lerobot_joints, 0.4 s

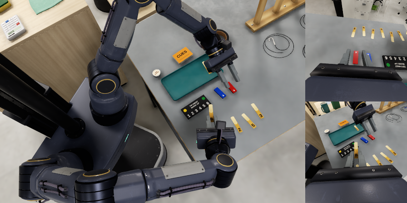R joints -26 64 4 61 38 67 77, 475 220 102, -37 74 -56, 90 44 -1, 12. L joints 45 25 -3 102 62 48 50, 482 415 42, 68 -43 -59, -53 -85 0, 36. Torso joints 414. Camera 539 -62 885, -32 30 -90, 88 45 -17
{"right_j1.pos": -25.8, "right_j2.pos": 63.7, "right_j3.pos": 4.1, "right_j4.pos": 61.1, "right_j5.pos": 38.0, "right_j6.pos": 66.9, "right_j7.pos": 77.1, "right_grip.pos": 11, "left_j1.pos": 44.7, "left_j2.pos": 25.3, "left_j3.pos": -2.9, "left_j4.pos": 102.3, "left_j5.pos": 62.0, "left_j6.pos": 48.1, "left_j7.pos": 50.1, "left_grip.pos": 33, "t1.pos": 414.1}

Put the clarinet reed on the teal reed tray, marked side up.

{"right_j1.pos": -33.8, "right_j2.pos": 56.7, "right_j3.pos": 5.6, "right_j4.pos": 80.7, "right_j5.pos": 47.2, "right_j6.pos": 42.9, "right_j7.pos": 78.5, "right_grip.pos": 0, "left_j1.pos": 44.4, "left_j2.pos": 14.6, "left_j3.pos": -6.8, "left_j4.pos": 99.9, "left_j5.pos": 55.1, "left_j6.pos": 54.7, "left_j7.pos": 63.5, "left_grip.pos": 33, "t1.pos": 413.3}
